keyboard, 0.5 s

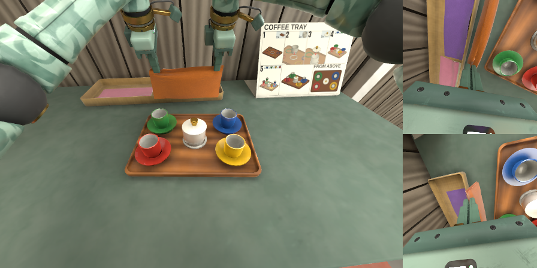R 52 164 476, -2 94 33, 9 33 -94, 2. L -146 162 455, -2 94 35, 10 35 -93, 2. Base. Head -6 46. Camera 344, 0 72 70, 100 0 0

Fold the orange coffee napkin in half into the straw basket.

R> z2 L> a1 z2 B 1 41 0.0
